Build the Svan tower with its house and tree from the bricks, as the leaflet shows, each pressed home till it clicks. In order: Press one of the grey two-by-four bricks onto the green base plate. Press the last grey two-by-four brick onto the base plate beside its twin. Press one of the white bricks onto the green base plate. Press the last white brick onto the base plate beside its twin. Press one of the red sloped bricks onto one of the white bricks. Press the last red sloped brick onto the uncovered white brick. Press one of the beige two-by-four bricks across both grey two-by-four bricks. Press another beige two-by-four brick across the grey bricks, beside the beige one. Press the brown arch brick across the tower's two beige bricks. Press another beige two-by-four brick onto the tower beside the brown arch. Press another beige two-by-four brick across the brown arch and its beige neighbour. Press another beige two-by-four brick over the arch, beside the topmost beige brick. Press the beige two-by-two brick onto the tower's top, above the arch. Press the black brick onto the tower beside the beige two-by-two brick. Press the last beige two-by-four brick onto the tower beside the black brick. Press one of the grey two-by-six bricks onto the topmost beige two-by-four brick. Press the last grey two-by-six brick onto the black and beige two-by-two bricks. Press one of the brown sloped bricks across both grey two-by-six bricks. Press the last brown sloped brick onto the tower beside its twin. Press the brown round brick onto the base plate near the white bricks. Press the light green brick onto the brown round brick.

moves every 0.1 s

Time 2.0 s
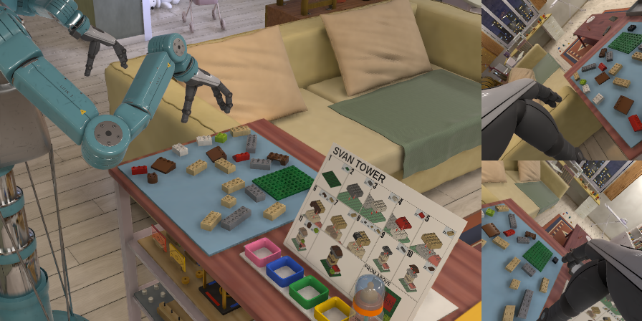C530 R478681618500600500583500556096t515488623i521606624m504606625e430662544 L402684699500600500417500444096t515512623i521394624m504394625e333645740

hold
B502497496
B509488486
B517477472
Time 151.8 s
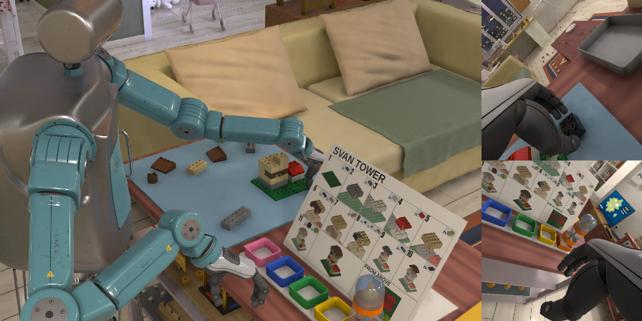C530 R498728499500600500600500508057t515510624i521583625m504583625e421695448 L559757652499600500417499445037t515479624i521427625m504427625e466700647

Lt500492500i500505500m500505500
Lt500501500i500505500m500505500
Lt500496499i500504499m500501499
Lt501484496i500512497m500505498
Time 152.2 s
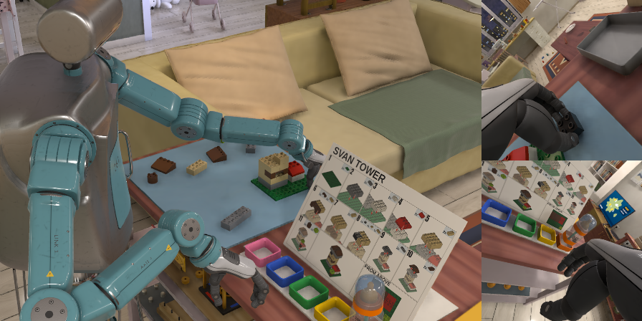C530 R498728499500600500600500508057t515510624i521583625m504583625e421695448 L559757652500600500417500445029t515477625i521433626m504433625e466700647

Lt503472491i499516494m500507497
Li499516494m500508497
Lt503473491i499518494m500510497
Lt502475492
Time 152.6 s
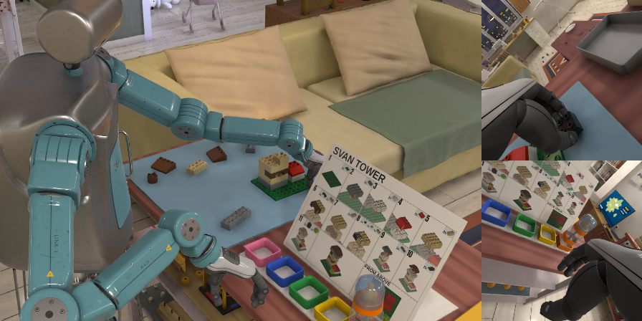C530 R498728499500600500600500508057t515510624i521583625m504583625e421695448 L559758652500600500417500445026t515474624i521434625m504433625e466700647

Li500517495m500509497
Lt502477492
Lt502478494i500515496m500508498
L500499500t502480494i499514496m500507498
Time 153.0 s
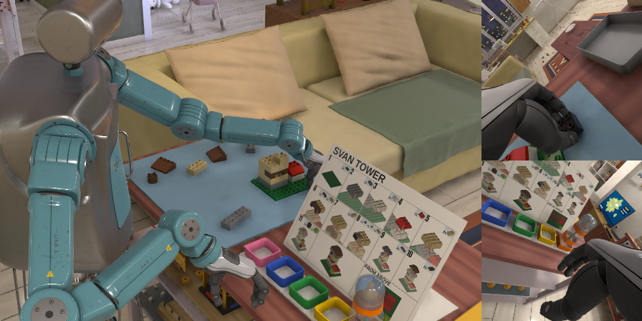C530 R498728499500600500600500508057t515510624i521583625m504583625e421695448 L559757652500600500417500445026t515474624i522434625m504433625e466700647

L500491500t502481494i499513496
L499483500500501500500t502482495i499512496m500506498
L496478501500506500500t502483496
L492478501500511500500
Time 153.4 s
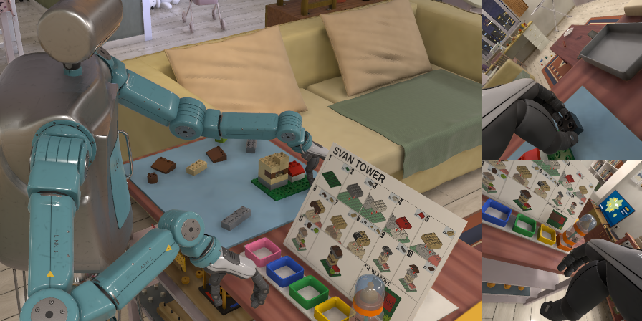C530 R498728499500600500600500508057t515510624i521583625m504583625e421695448 L558750652500600500414500450026t515475624i521434625m504433625e465701650

L488481502500515500500t502481495e485507525
L486483502500517500500
L485484502500518500500
L486484502499518500500
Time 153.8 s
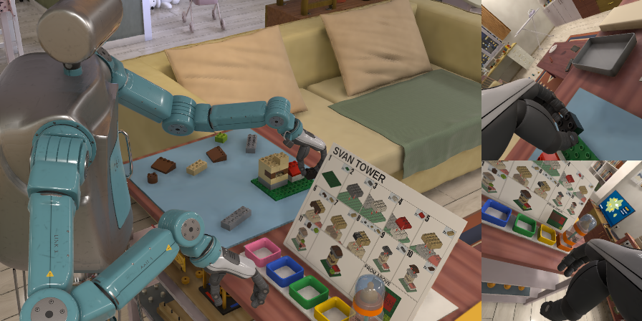C530 R498728499500600500600500508057t515510624i521583625m504583625e421695448 L552743653500600501404501472026t515475624i521434625m504433625e458704660

L486484502499518501500
L486484502500518501500
L486484502500518500500
L485484502500518500500
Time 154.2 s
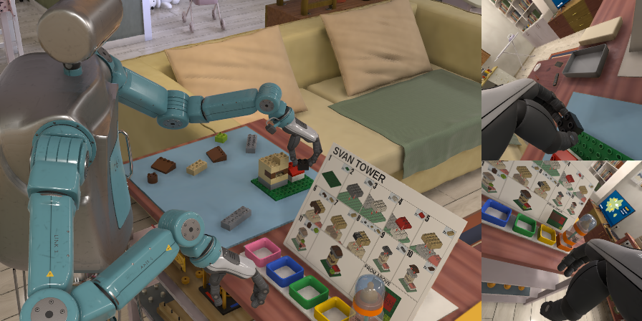C530 R498728499500600500600500508057t515510624i521583625m504583625e421695448 L546736654500600501400500499026t515475624i521434625m504433625e453703669

L485484502499518501500
L486484502499519501500
L487486502500518500500
L486489502500518500500
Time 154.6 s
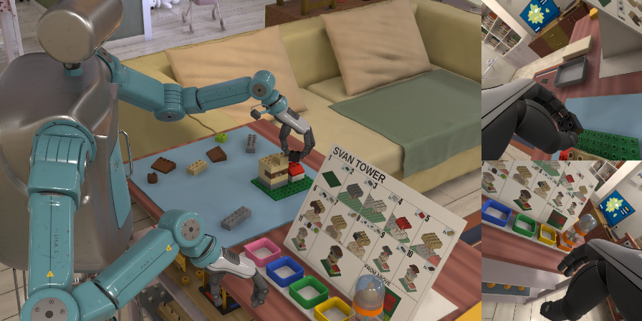C530 R498728499500600500600500508057t515510624i521583625m504583625e421695448 L540730655500600501403500525026t515475624i521434625m504433625e450701676

L485494502500518501500
L486498502499518501500
L486500502499518500500
L486500502500518500500
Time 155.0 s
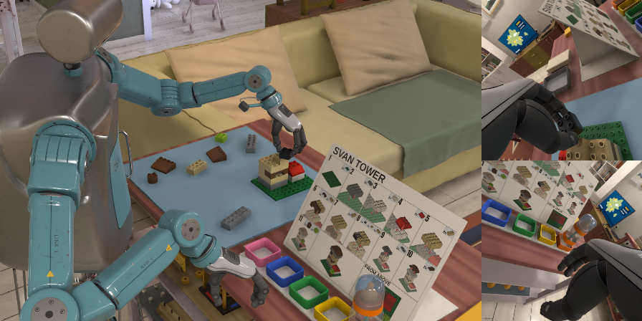C530 R498728499500600500600500508057t515510624i521583625m504583625e421695448 L534729656500600500413500550026t515475624i521434625m504433625e446699680

L486500502500518500500
L486500502500518501500
L485500502500518501500
L486500502500518500500
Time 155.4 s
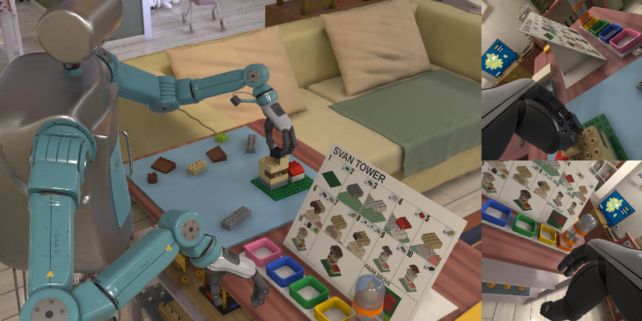C530 R498728499500600500600500508057t515510624i521583625m504583625e421695448 L528729656500600500430500571026t515475624i521434625m504433625e445698683

L487501503500516500500
L489502502500514501500
L493507501500510501500
L496511500500506500500
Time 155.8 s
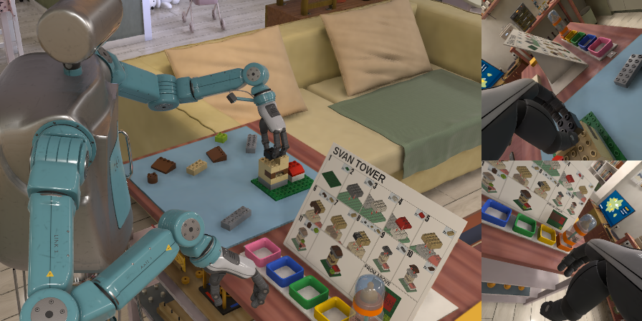C530 R498728499500600500600500508057t515510624i521583625m504583625e421695448 L524731657500600501444499583026t515475624i521434625m504433625e444697684

L498510500
L499505500500501500500
hold
Lt501481495m501506498
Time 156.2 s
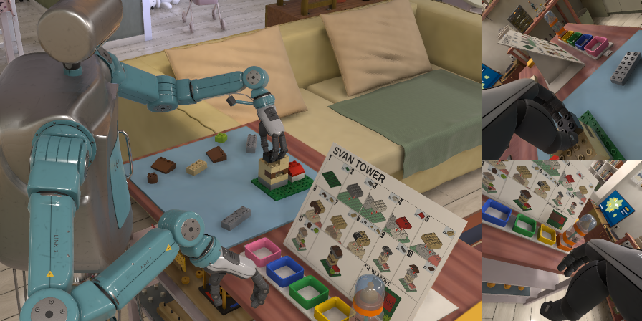C530 R498728499500600500600500508057t515510624i521583625m504583625e421695448 L523733657500600501445499584026t515475624i521434625m504433625e443698684

hold
hold
L503503500
L506506501
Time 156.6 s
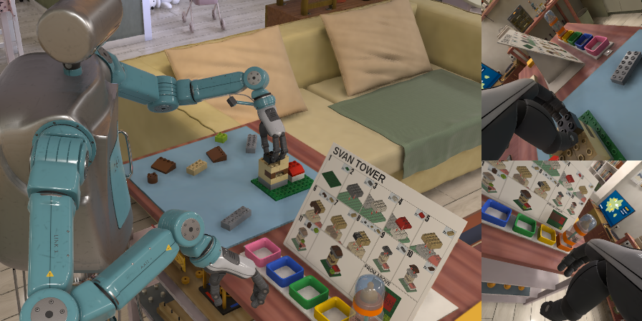C530 R498728499500600500600500508057t515510624i521583625m504583625e421695448 L524734657500600501445499583026t515475624i521434625m505433625e444698683

L505506501
L502505501500500499500
L500504500
L500504500
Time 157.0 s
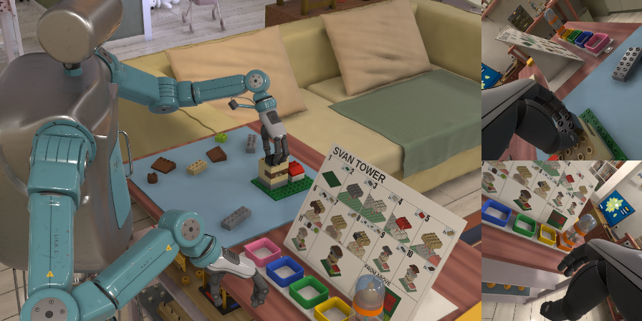C530 R498728499500600500600500508057t515510624i521583625m504583625e421695448 L525736657501600500445500584026t515475624i521434625m505433625e444699683

L500503500
hold
hold
L500500500t502480495
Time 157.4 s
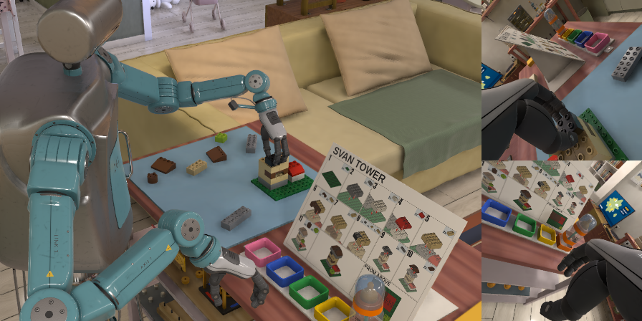C530 R498728499500600500600500508057t515510624i521583625m504583625e421695448 L525736657501600500445500583026t515475624i521434625m505433625e444699682

L500498501
hold
hold
L500502500
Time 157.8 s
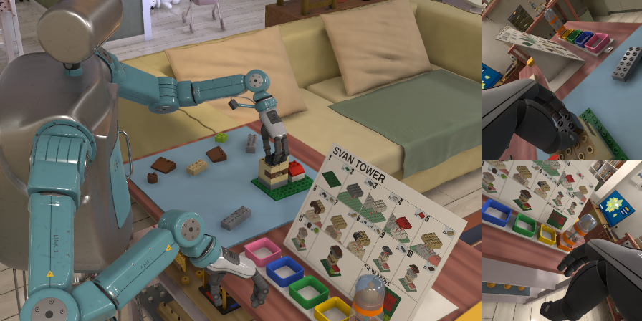C530 R498728499500600500600500508057t515510624i521583625m504583625e421695448 L525735658501600500445500584026t515475624i521434625m505433625e444698683

L500504500
L500503501500499500500
Lt501481495i499512497
L500502500
hold
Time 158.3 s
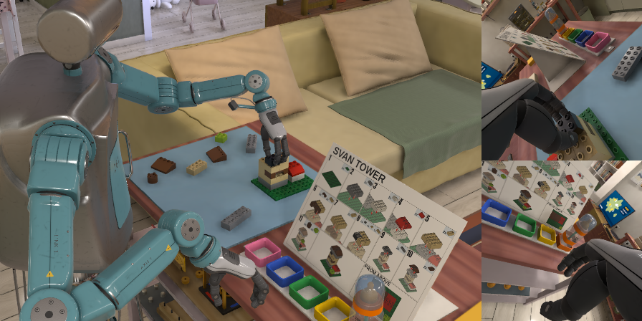C530 R498728499500600500600500508057t515510624i521583625m504583625e421695448 L525736658501600500444500583026t515475624i521434625m505433625e444699683

hold
L500506500
L500509500t501483495i500511497
L500511500
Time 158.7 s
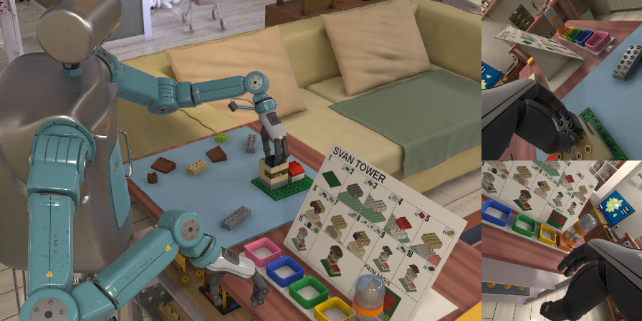C530 R498728499500600500600500508057t515510624i521583625m504583625e421695448 L525737658501600500444500583026t515475624i521434625m505433625e444699682

L500511500
Lt501480495i500511497
Lt502477493i499513496m500507498
L499506500t502475493i499514496
L499504500
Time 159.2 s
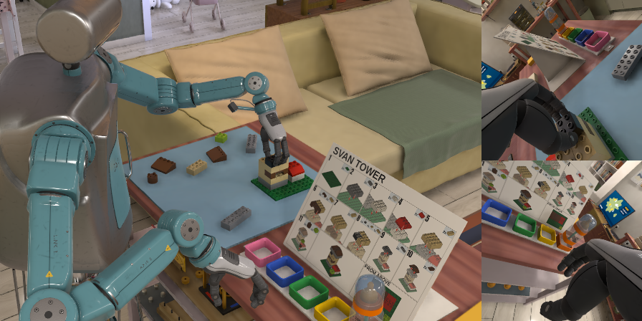C530 R498728499500600500600500508057t515510624i521583625m504583625e421695448 L525737658501600500444500583026t515475624i521434625m504434625e444699682

L500504500
L500504500
Lt502477493
Lt502478494i500513496
Lt501484496i500510497m500505498
L500503500t500494499i500503499m500502499
Lt500501500i500499500m500499500
Lt500501500i500499500m500499500
L500502500t500501500i500498500m500498500
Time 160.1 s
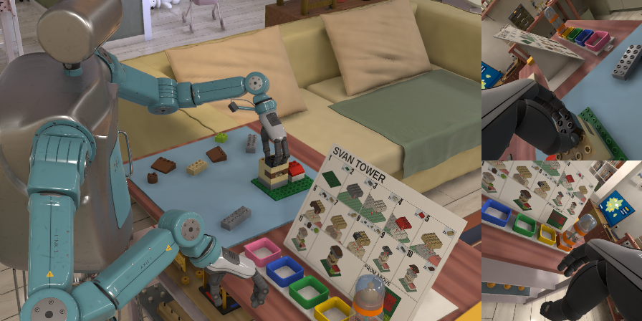C530 R498728499500600500600500508057t515510624i521583625m504583625e421695448 L525737658501600501444500583030t515477624i521432625m504432625e444699682

L499501500t500502500i499498500m500497500
L499499500t500505500i499493500m500494500
L500497500t500511500i500488500m500489500
L500495500t500514500i501485500m500485500
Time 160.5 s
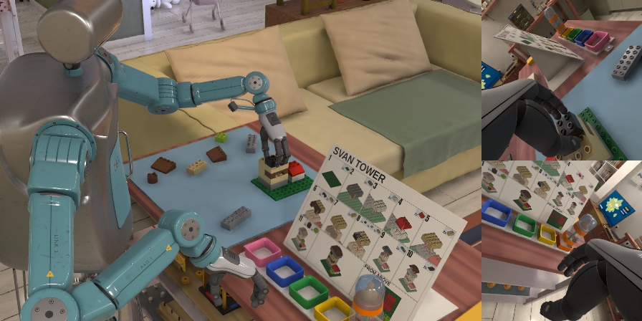C530 R498728499500600500600500508057t515510624i521583625m504583625e421695448 L525737658501600500444500583046t515484624i521423625m504423625e444699682

L499488501t500517500i501483500m500483500
L497482502500498500500t500517500i500483500m500482500
L492485504500492500500t500515500i500485500m500485500
L486493506500487500500m500490500
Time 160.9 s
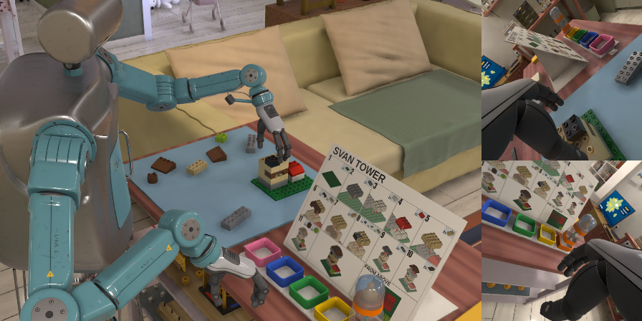C530 R498728499500600500600500508057t515510624i521583625m504583625e421695448 L522731659501600501438500579088t515505625i521402626m504402625e442698685

L482498508500483500500
L480499508499481500500i500499500
L479500509499480500500
L479500509500480500500
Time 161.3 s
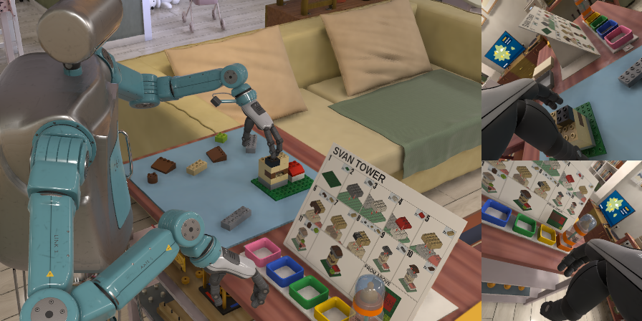C530 R498728499500600500600500508057t515510624i521583625m504583625e421695448 L514731663501600500419500559092t515507624i521400626m504400625e429699691

L480500509500480500500
L480501509500480500500
L479504509500480500500
L479507509500481500500
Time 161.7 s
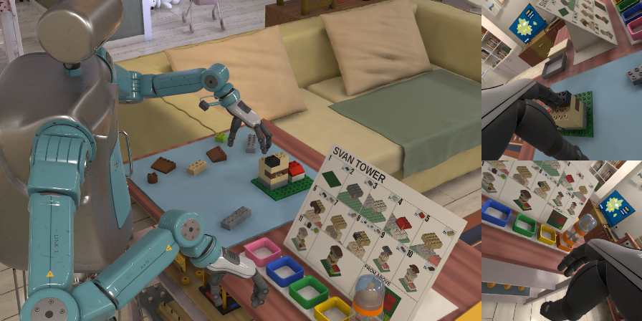C530 R498728499500600500600500508057t515510624i521583625m504583625e421695448 L505732667501600501405500533092t515507624i521400626m504400625e417698695

L479509509499481500500
L479510509499480500500
L479511509500480501500
L479511509500480501500
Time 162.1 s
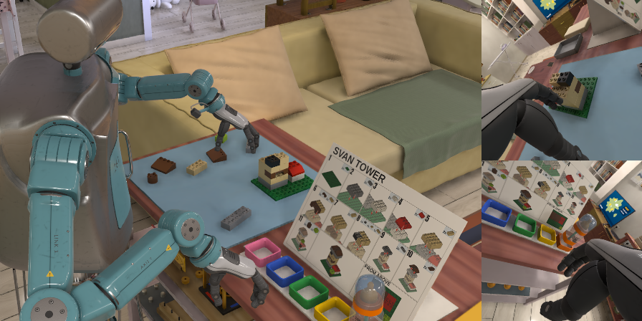C530 R498728499500600500600500508057t515510624i521583625m504583625e421695448 L497736671500600500400500504092t515507624i521400626m504400625e405699695

L479511509500480500500
L479511509500480500500
L479511509500480500500
L480511509500481500500
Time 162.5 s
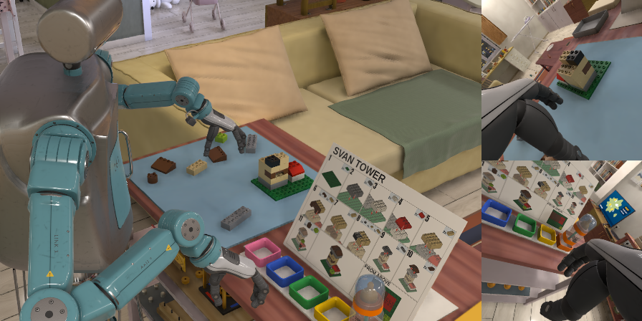C530 R498728499500600500600500508057t515510624i521583625m504583625e421695448 L488740675501600500403501475092t515507624i521400626m504400625e396703691

L479511509500481501500
L479511509501480501500
L479511509501480500500
L479511509500480500500
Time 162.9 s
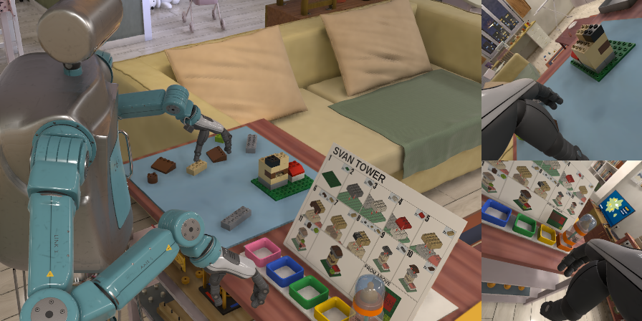C530 R498728499500600500600500508057t515510624i521583625m504583625e421695448 L479745679501600500414501448092t515507624i521400626m504400625e388709685

L479511509500480501500
L480511509500481501500
L482509508500483500500
L484508506500485500500
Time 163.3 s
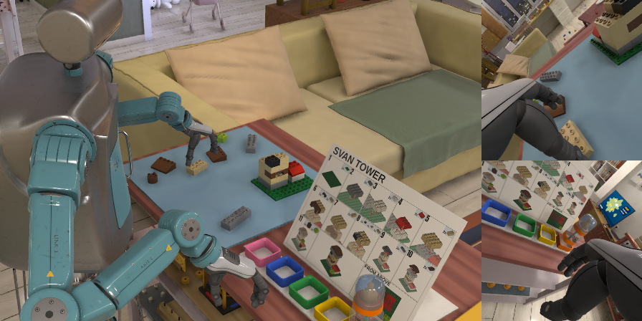C530 R498728499500600500600500508057t515510624i521583625m504583625e421695448 L471749682501600500431500428092t515507624i521400626m504400625e382713677

L488506505500489500500
L492505504501492500500
L495503502
hold
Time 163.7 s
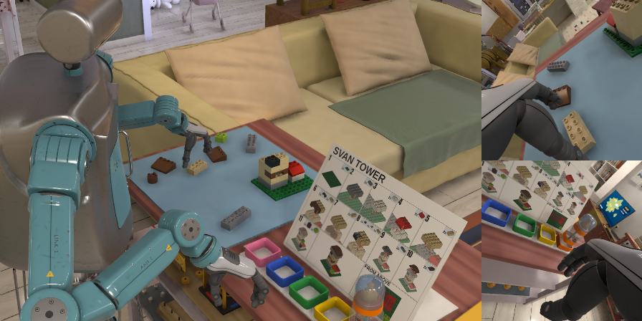C530 R498728499500600500600500508057t515510624i521583625m504583625e421695448 L468751684501600501439501421092t515507624i521400626m504400625e380715673

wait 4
L501500499
hold
hold
hold
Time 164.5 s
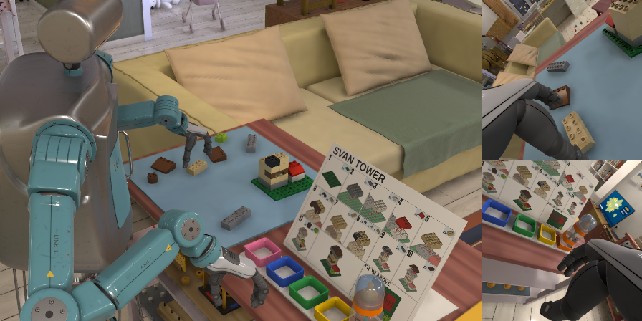C530 R498728499500600500600500508057t515510624i521583625m504583625e421695448 L468751683500600501438501421092t515507624i521400626m504400625e380715674

L500509502499499501500t500495500i500505500m500506500
L500517503t500489500i500511500m500511500e498500499
L499519502t500489500i500511500m500512500
L499515500t500490500i500510500m500512500
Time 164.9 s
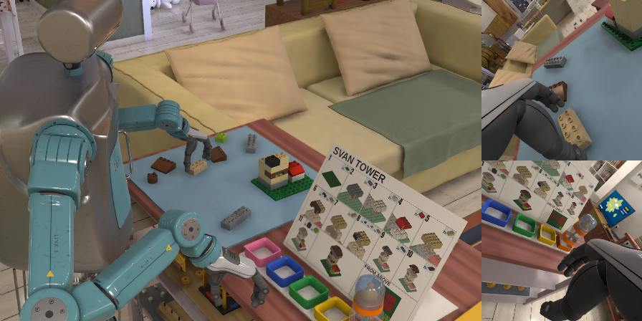C530 R498728499500600500600500508057t515510624i521583625m504583625e421695448 L468756684499600500439500421073t515497625i521410626m504409625e380715673

L500510499t500490500i500511500m500512500
Lt500490500i500509500m500505500
Lt500503500i500504500m499500500
Lt501491499i500505499m500503499
Lt501478498i500512499m500508499
Lt502467494i499518497m500511498
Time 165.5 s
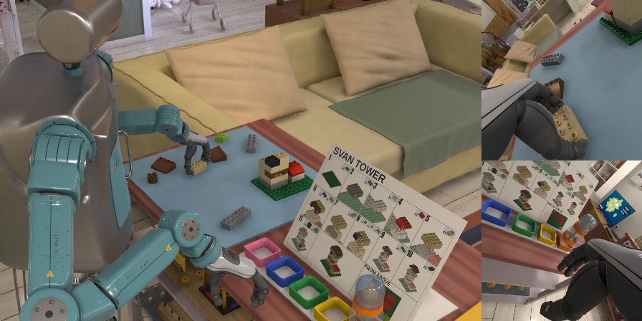C530 R498728499500600500600500508057t515510624i521583625m504583625e421695448 L468759684500600500439500421059t515491625i521418625m504417625e380715672

Lt502469495
Lt502467494i499522497m500514498
Lt502469494
Li500520497m501513498
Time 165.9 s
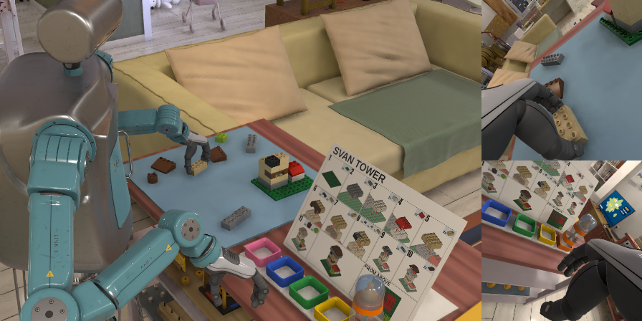C530 R498728499500600500600500508057t515510624i521583625m504583625e421695448 L468759684500600500439500421057t515491625i521418626m503418625e380715672

Lt502471495i500519497m501512498
Lt501473496i500517498m501511498
L500499500t501475497i500516498m500510498
L500492500t501476497i500515498
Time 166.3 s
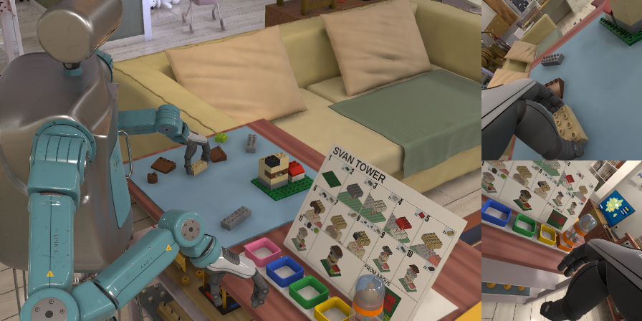C530 R498728499500600500600500508057t515510624i521583625m504583625e421695448 L468758684500600500439500421058t515491625i521418626m504418625e380715672

L503483500t501477497
L513478497500502500500i499514498
L525477493500505500500t501476497
L536479490500507500500t501475497i499515498
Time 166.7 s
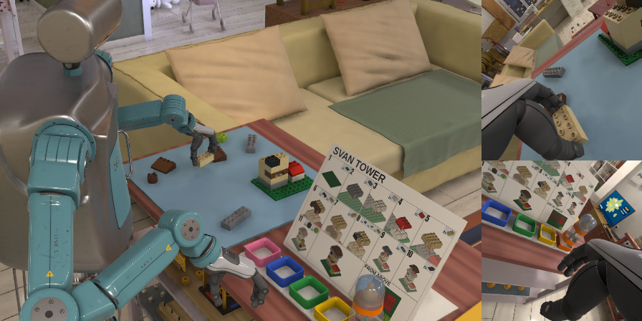C530 R498728499500600500600500508057t515510624i521583625m504583625e421695448 L475749682500600500436500424058t515491624i521418625m504418625e386716675

L543481489500508500500e547504512
L546482488499508500500e551502509
L546482488500508500500
L546482487500508500500
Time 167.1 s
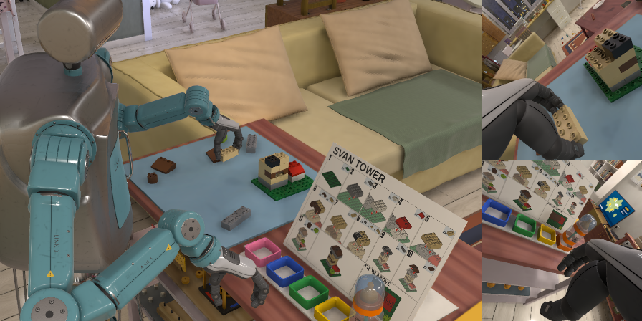C530 R498728499500600500600500508057t515510624i521583625m504583625e421695448 L494741677499600500427500432058t515491624i521419625m504418625e406717678

L546482487500508500500
L547482487499508500500
L546482487500508499500
L541484489500508499500
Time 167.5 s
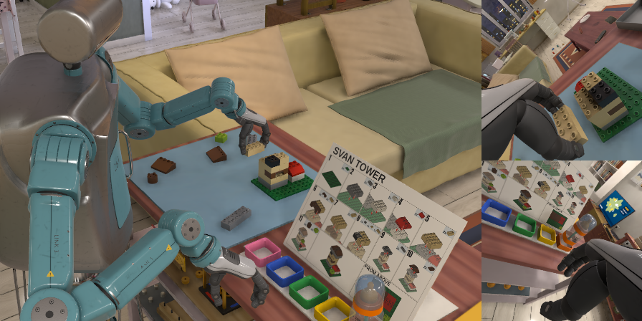C530 R498728499500600500600500508057t515510624i521583625m504583625e421695448 L513734671499600500420499441058t515491624i521419625m504418625e427715675

L534488490500507499500t501474496
L525496493
L516504496500502500500
L507506498500502500500
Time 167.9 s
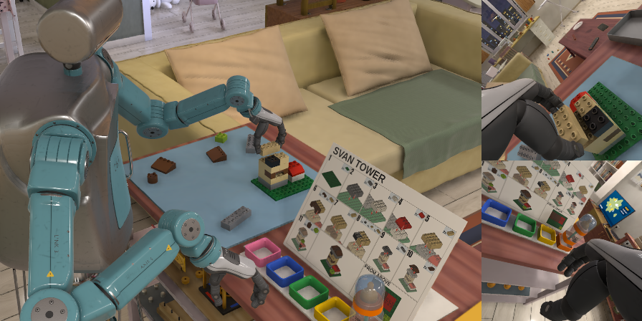C530 R498728499500600500600500508057t515510624i521583625m504583625e421695448 L523733668499600500416499445058t515491624i521418625m504418625e437713672

L502504499
hold
hold
Lt500475497
hold
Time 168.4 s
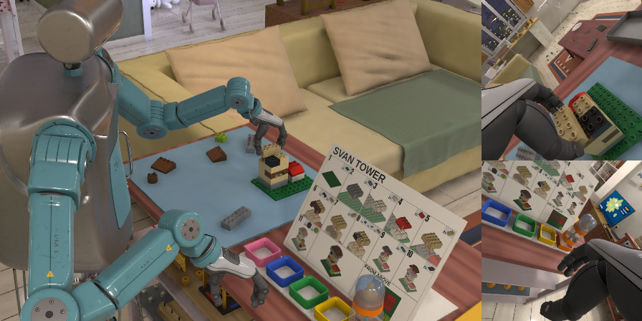C530 R498728499500600500600500508057t515510624i521583625m504583625e421695448 L523734668499600500416499446058t515491624i521418625m504418625e437713672

hold
L502503498500499500500
L504506497
L503506497t501474496i500516498
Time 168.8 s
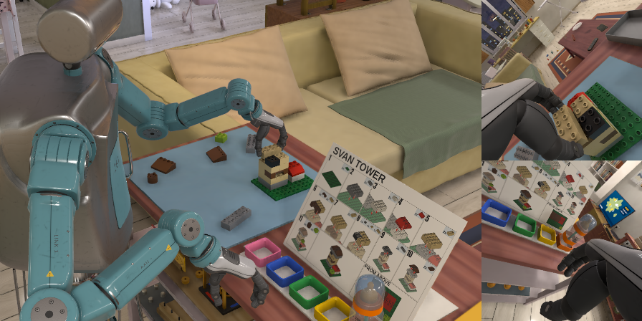C530 R498728499500600500600500508057t515510624i521583625m504583625e421695448 L524735667499600500416499445058t514491624i521419625m504418625e437713671

L501504499501500499500
L500504499
L500504499
L500503500
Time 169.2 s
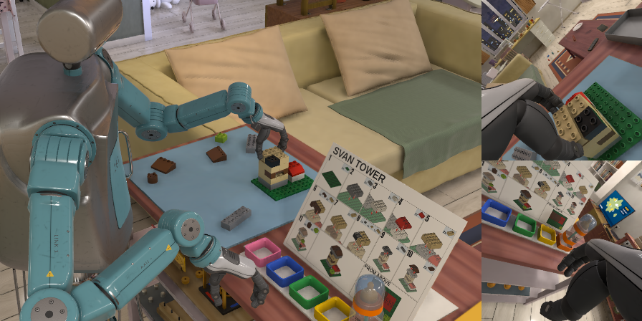C530 R498728499500600500600500508057t515510624i521583625m504583625e421695448 L524737667500600501416501445058t515491624i521419625m504418625e437714671

L500502501
hold
L500502500
Lt501475497i500515498
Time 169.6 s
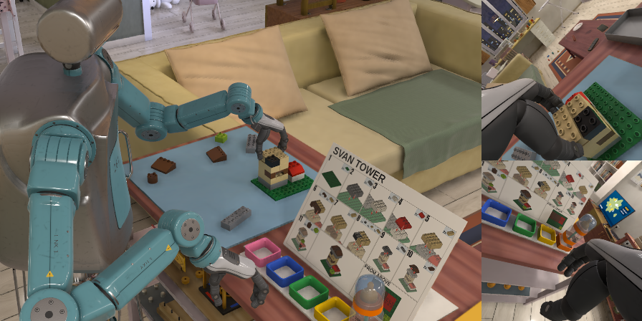C530 R498728499500600500600500508057t515510624i521583625m504583625e421695448 L524737667500600501416501445058t515491624i521419625m504418625e437714671

hold
L500503500
L500508500
L500513500
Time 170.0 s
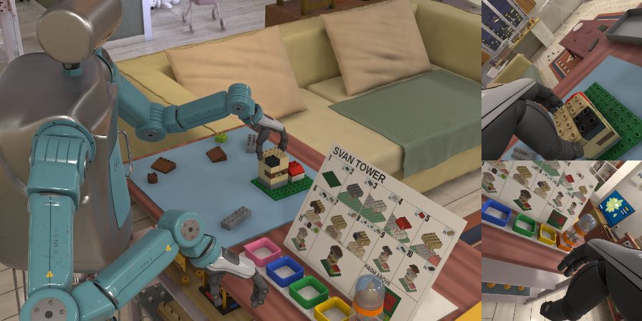C530 R498728499500600500600500508057t515510624i521583625m504583625e421695448 L524737667501600501417501445058t515492624i521419625m504419625e437714671

L500517500500500501500
L500519500
L499517500
L499515500t502473497i499515498
